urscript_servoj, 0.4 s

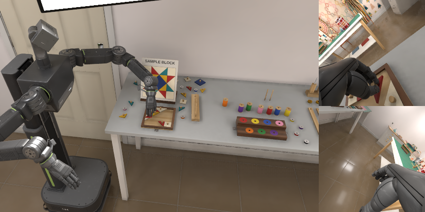R joints 102 114 -88 118 -98 68 -164, 356 -522 220, 0 0 -100, 98 -21 0, 81, tips 13 -10 103, 18 89 104, 3 90 105, -11 90 102, -24 88 86. L joints 82 34 -98 73 119 -52 -57, 578 105 61, 0 0 -100, -15 99 0, 3, tips 12 -30 105, 20 -44 104, 5 -49 106, -9 -35 49, -18 -34 45. Torso joints 738. Base. Camera 845 -1132 1200, -12 75 -65, 99 15 -1
servoj([1.7855, 1.9954, -1.5435, 2.0544, -1.7182, 1.1853, -2.8594]) # right
rq_move(0) # right
set_thumb([0.013, -0.010, 0.103]) # right
set_index([0.018, 0.089, 0.104]) # right
set_middle([0.003, 0.090, 0.105]) # right
set_ring([-0.011, 0.090, 0.102]) # right
set_little([-0.024, 0.088, 0.086]) # right
servoj([1.4369, 0.6019, -1.7110, 1.2707, 2.0779, -0.8994, -0.9957]) # left
rq_move(244) # left
set_thumb([0.012, -0.030, 0.105]) # left
set_index([0.020, -0.044, 0.104]) # left
set_middle([0.005, -0.049, 0.106]) # left
set_ring([-0.009, -0.035, 0.049]) # left
set_little([-0.018, -0.034, 0.045]) # left
set_torso([0.738])
set_base([0.000, 0.000, 0.0000])

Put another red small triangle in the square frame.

servoj([1.7853, 1.9946, -1.5439, 2.0535, -1.7182, 1.1851, -2.8595]) # right
servoj([1.4121, 0.5729, -1.6839, 1.2119, 2.0998, -0.9702, -1.1256]) # left
rq_move(255) # left
set_thumb([0.011, -0.037, 0.102]) # left
set_index([0.019, -0.044, 0.105]) # left
set_middle([0.005, -0.043, 0.103]) # left
set_ring([-0.009, -0.035, 0.050]) # left
set_base([0.000, 0.000, 0.0001])
